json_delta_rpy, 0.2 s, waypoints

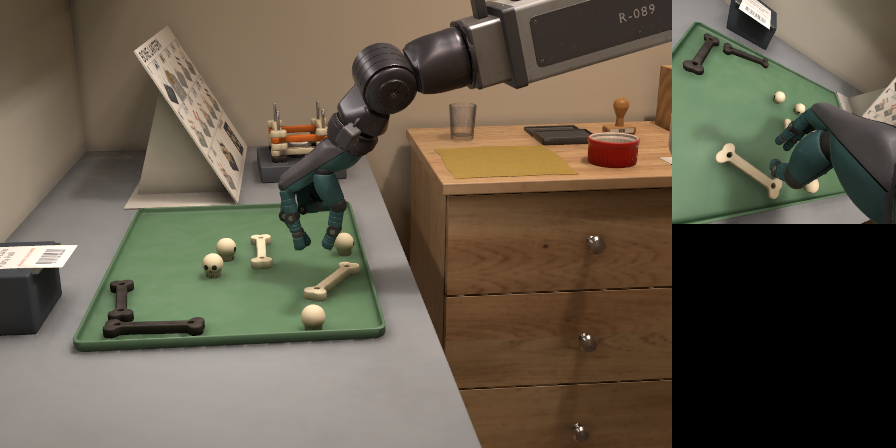R 558 266 59, -9 1 -100, 100 -3 -9, 22, tips 15 29 122, 23 66 123, 6 65 123, -8 31 78, -18 32 70. Base. Camera 110 1231 431, 38 -87 -31, -92 -39 -2

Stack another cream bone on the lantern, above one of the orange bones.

{"arm": {"position": {"x": -16.8, "y": 34.0, "z": -10.6}, "rotation": {"roll": 0.1, "pitch": 0.5, "yaw": -2.1}, "grip": 0.24, "thumb": {"thumb_x": -0.8, "thumb_y": -0.6, "thumb_z": 0.0}, "index": {"index_x": 0.0, "index_y": -0.7, "index_z": 0.4}, "middle": {"middle_x": 0.0, "middle_y": -0.1, "middle_z": 0.0}, "ring": {"ring_x": 0.0, "ring_y": 0.0, "ring_z": -0.6}, "little": {"little_x": 0.3, "little_y": 0.1, "little_z": -0.1}}, "base": {"forward": 0.4, "left": -0.3, "turn_left": 0.1}}
